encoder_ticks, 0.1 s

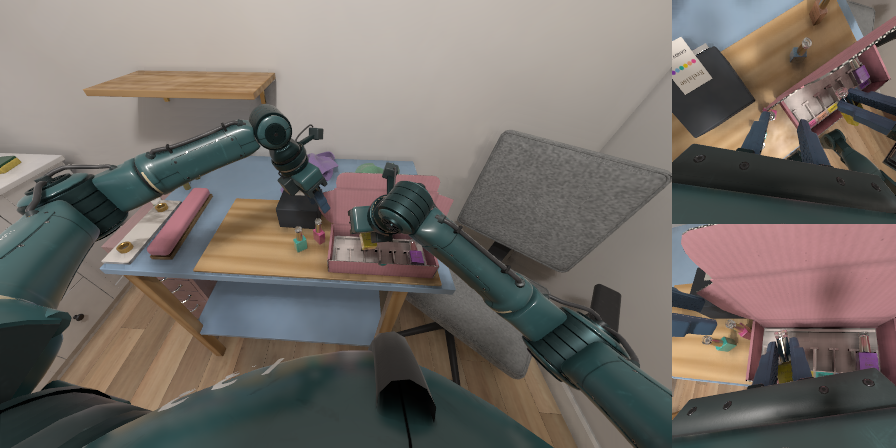R joints 48 13 -56 108 25 -90 45, 499 27 130, 57 27 -78, 37 -93 -5, 17. L joints 73 43 -68 98 80 -80 13, 524 145 157, 22 -31 -93, -64 -77 10, 40. Torso joints 380. Base. Camera 109 17 511, 70 15 -70, 20 -98 0
2598,2195,1406,3275,2338,1028,2564,17,2881,2539,1271,3165,2963,1143,2196,40,380,0,0,2048

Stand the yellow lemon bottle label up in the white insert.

2618,2165,1418,3202,2369,964,2578,10,2879,2545,1249,3190,2894,1156,2202,40,380,0,0,2048
